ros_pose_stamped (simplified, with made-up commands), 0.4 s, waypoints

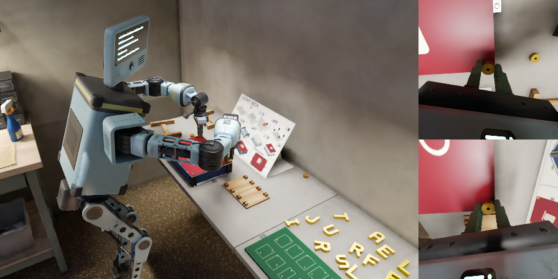R 516 -293 947, 0 0 -100, 99 16 0, 25. L 516 -9 947, 0 0 -100, 30 95 0, 25. Base. Camera -266 -1352 1842, 46 73 -51, 85 -53 1
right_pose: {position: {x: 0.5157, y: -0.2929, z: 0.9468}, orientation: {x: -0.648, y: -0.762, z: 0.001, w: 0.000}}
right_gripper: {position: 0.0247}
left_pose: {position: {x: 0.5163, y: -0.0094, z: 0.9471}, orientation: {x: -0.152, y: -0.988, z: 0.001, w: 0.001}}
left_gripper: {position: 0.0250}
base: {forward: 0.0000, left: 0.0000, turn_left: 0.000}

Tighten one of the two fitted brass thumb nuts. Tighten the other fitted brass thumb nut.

right_pose: {position: {x: 0.5166, y: -0.2934, z: 0.9468}, orientation: {x: -0.618, y: -0.786, z: 0.001, w: 0.000}}
right_gripper: {position: 0.0347}
left_pose: {position: {x: 0.5176, y: -0.0089, z: 0.9470}, orientation: {x: -0.111, y: -0.994, z: 0.001, w: 0.001}}
left_gripper: {position: 0.0350}
base: {forward: 0.0000, left: -0.0001, turn_left: 0.000}
